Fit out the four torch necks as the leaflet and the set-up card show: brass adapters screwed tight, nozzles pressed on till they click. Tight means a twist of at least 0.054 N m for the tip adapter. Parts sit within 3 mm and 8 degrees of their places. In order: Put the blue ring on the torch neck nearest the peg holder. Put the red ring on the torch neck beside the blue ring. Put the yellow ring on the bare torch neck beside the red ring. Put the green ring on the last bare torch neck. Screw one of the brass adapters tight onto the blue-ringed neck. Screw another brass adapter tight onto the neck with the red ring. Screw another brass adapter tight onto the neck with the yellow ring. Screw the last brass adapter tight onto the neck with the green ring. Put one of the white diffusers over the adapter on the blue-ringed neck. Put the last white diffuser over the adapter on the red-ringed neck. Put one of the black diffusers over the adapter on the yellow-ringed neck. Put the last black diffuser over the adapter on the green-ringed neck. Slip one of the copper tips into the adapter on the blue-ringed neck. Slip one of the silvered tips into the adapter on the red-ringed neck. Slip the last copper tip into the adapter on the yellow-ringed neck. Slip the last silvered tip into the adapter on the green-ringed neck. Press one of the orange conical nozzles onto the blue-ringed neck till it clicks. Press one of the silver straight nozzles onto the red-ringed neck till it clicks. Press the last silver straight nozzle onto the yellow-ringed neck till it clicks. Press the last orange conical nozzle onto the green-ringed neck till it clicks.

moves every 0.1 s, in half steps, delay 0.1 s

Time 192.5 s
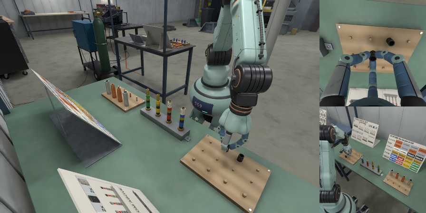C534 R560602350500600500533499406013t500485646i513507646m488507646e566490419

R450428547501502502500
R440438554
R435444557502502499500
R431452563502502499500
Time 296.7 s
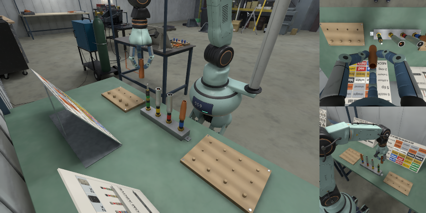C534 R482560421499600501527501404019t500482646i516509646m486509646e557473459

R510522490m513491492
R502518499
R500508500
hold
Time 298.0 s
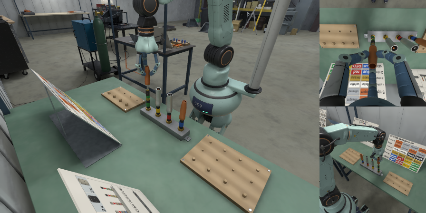C534 R487566418500600500527500404019t500482646i515509646m485508646e558473458

R500510500
R500510500
R500510500
R500510500
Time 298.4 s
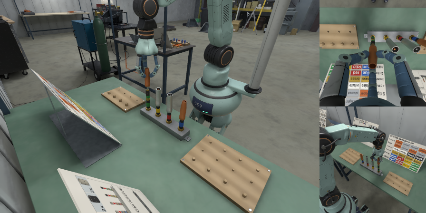C534 R487568418500600500527500404019t500482646i515509646m485508646e557473458

R500510500
R500510500
R500508500
R500508500
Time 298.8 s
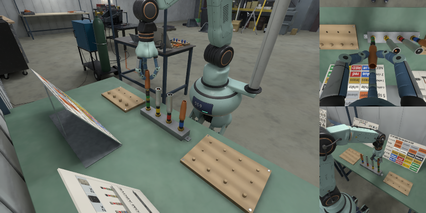C534 R487571418500600500527500404019t500482646i515509646m485508646e556474457

R500510500
R500510500
R500508500
R500508500
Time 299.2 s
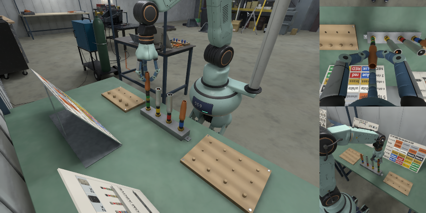C534 R487573418500600500527500404019t500482646i515509646m485508646e555474457

R501510502
R500510500
R500510500t501513494i484490491
R500510500
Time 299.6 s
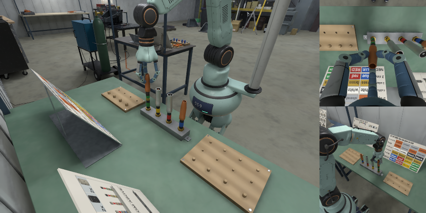C534 R487575418500600500527500404019t500482646i515509646m485508646e555474456

R500510500
R499510498
R499510498
R500510500
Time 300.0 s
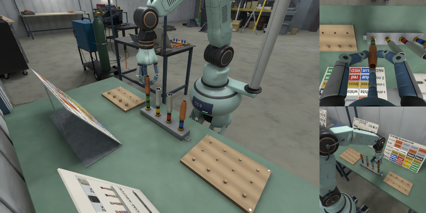C534 R487578417500600500527500404019t500482646i515509646m485508646e554475456

R500508500
R500508500
R500510500
R500510500
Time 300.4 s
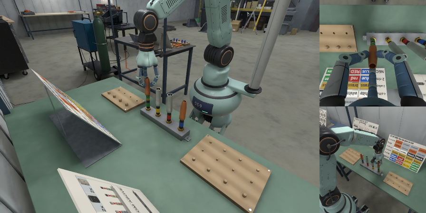C534 R487580417500600500527500404019t500482646i515509646m485508646e553475455

R500508500
R500510500
R500500500
R500496500
